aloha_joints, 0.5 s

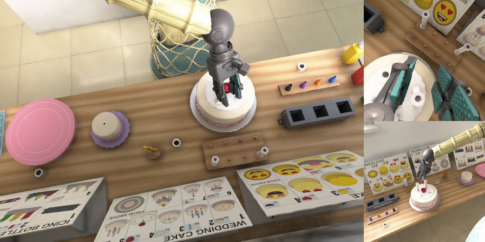R joints 132 28 54 111 -84 -53 61, 753 -24 217, 42 11 -90, 28 -96 1, 38. Torso joints 545. Base. Camera 1046 -216 915, -33 3 -94, 25 97 -6
[2.298, 0.496, 0.944, 1.940, -1.458, -0.925, 1.058, 0.34, 0.545, 0.000, 0.000, 0.000]

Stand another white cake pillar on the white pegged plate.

[2.152, 0.358, 0.978, 1.647, -1.410, -0.910, 0.909, 0.36, 0.545, 0.000, 0.000, 0.000]
